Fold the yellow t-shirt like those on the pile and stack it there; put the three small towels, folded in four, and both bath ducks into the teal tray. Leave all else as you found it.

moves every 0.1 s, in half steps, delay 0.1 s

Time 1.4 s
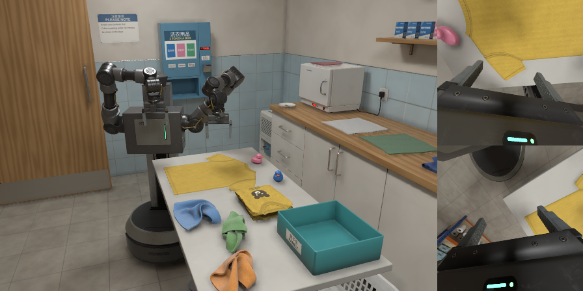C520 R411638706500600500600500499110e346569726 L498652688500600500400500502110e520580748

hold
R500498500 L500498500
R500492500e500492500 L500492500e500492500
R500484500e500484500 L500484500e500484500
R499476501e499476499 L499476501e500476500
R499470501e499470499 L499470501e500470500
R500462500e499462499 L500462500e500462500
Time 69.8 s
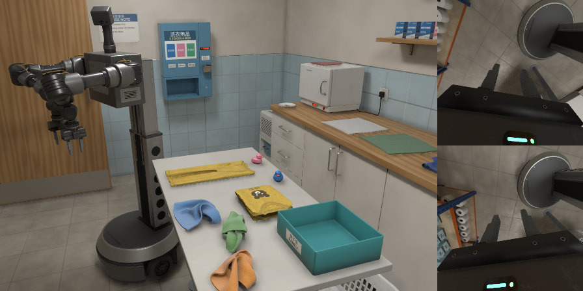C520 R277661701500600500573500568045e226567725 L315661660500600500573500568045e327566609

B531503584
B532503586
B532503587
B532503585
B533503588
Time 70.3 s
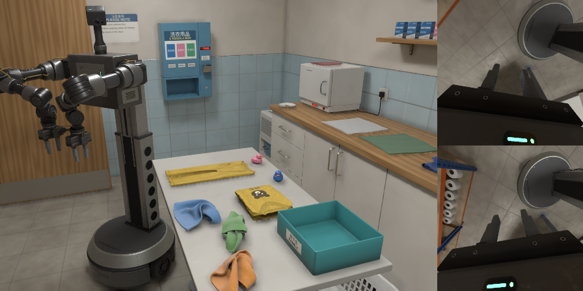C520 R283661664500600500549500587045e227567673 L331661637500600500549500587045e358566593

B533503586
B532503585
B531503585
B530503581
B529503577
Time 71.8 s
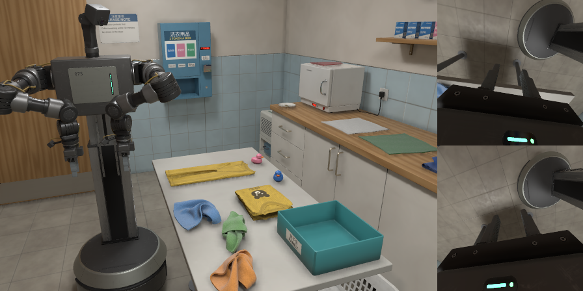C520 R339661596500600500476500597045e296567562 L392661610499600500475500597045e445566598

R497500500 B507501520
R497500500 B505501514
L497500500 B502501508
B506501503
B517501502
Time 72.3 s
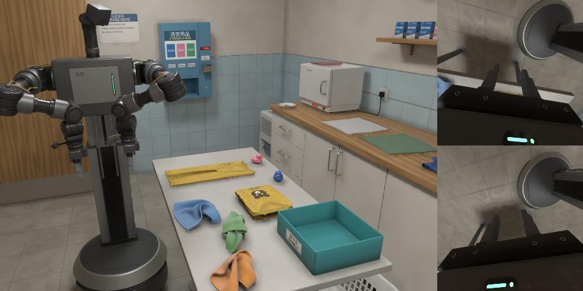C520 R344661593500600500471500596045e304567556 L397661609499600500470500596045e451566600

B532501499
B544500491
R503504489 B555500489
B561499489
B562499490
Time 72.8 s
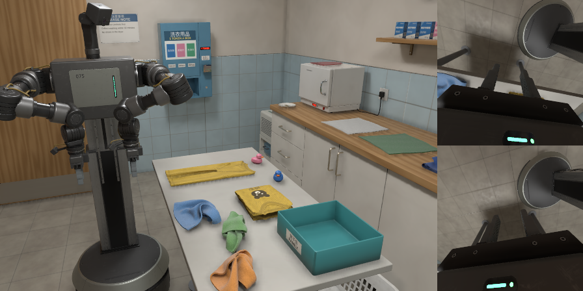C520 R353661573500600500469500595045e312567538 L405661590500600500469500595045e458566585

B561499490
B554499493
B544498493
B532498494
B518498496
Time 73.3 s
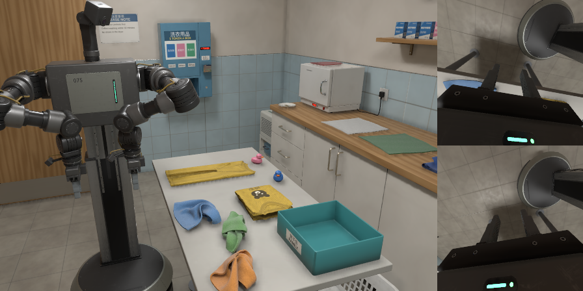C520 R360661546500600500470500596045e320567511 L412661563499600500470499595045e466566557

hold
hold
hold
hold
hold
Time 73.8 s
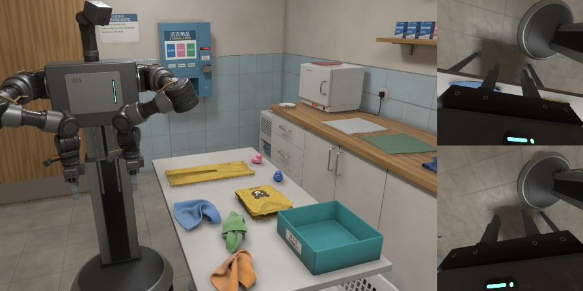C520 R360661545500600500471500596045e320567507 L412661561500600500471500596045e466566551

L500500497
hold
hold
hold
hold
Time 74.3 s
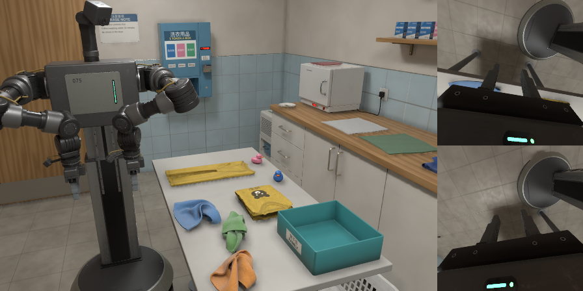C520 R360661545500600500471500596045e320567507 L412661561500600500470500596045e467566551

B500500500
B505500500
B518500500
B534500501
B545500505
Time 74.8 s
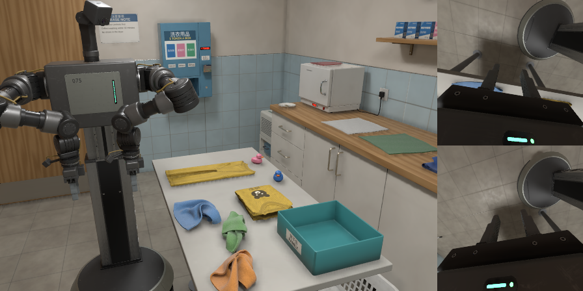C520 R360660541500600499472501596045e320567504 L413660557500600499471501596045e467566548

B547501506
B540501505
B525501503
B509501502
B501501505
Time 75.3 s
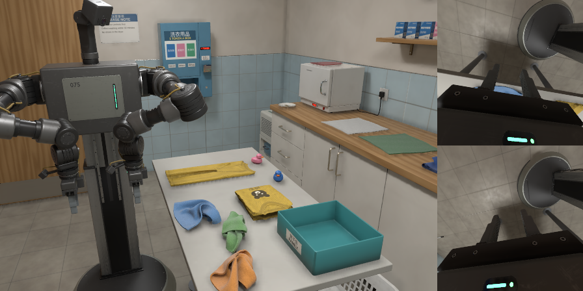C520 R368661520500600501471499596045e327567484 L420661536499600501470499595045e473566530

B499501509
B499501517
B500501525
B501501532
B501501539
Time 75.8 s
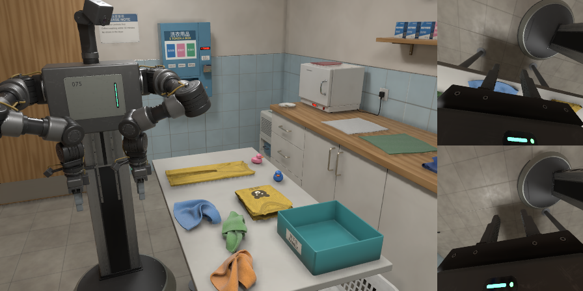C520 R373661522500600500465500594045e334567482 L424661542500600500464500593045e478566535

R500498506 L500498506 B501501545
B500501552
B500501557
R503500497 B501501564
L503500500 B501501568
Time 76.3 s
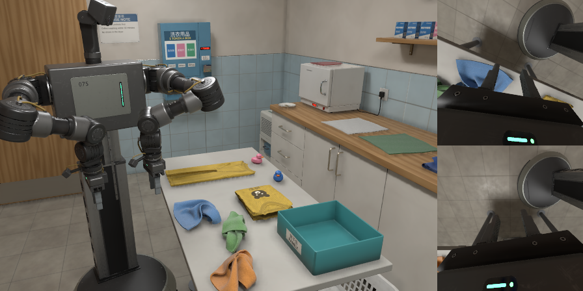C520 R389661525500600500448500586045e357567478 L436661553500600500448500585045e490566555

B501501571
B501501575
B501501579
B501501582
B501501584
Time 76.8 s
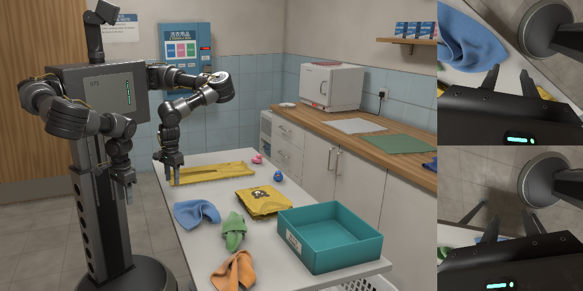C520 R413661533500600500427500568045e393567480 L450661574500600500427500568045e501566589

B501501586
R500500503 B500501587
B500501589
B501501589
B501501588
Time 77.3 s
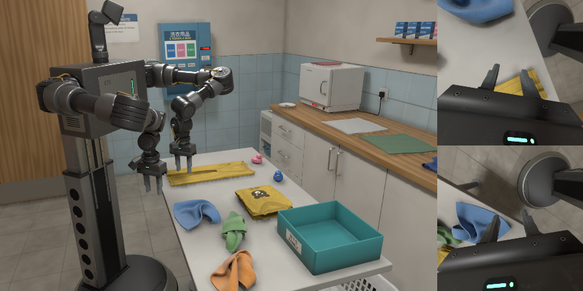C520 R436661551500600500409500542045e433567494 L459661601500600500409500542045e502566631

B501501586
B500501585
B500501582
B500501581
B501501577
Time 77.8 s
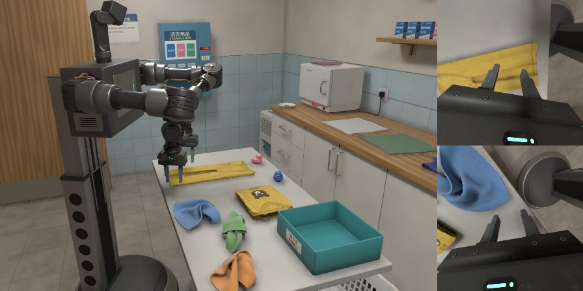C520 R452661575500600500401500513045e467567520 L459661629500600500401500512045e491566671

B501501574
B500501567
R500500497 B500501563
B500501560
B500501554
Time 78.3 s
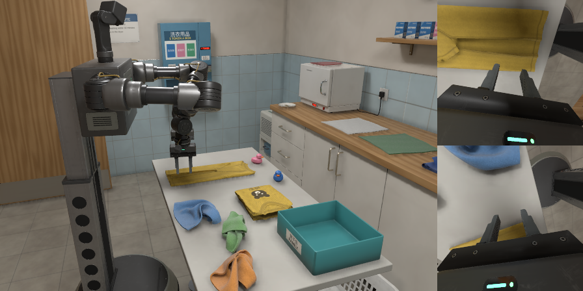C520 R459661595500600500401500489045e488567548 L453661649500600499401500489045e472566701

B500501547
L501500499 B500501541
B500501535
L500500497 B499501529
B499501522
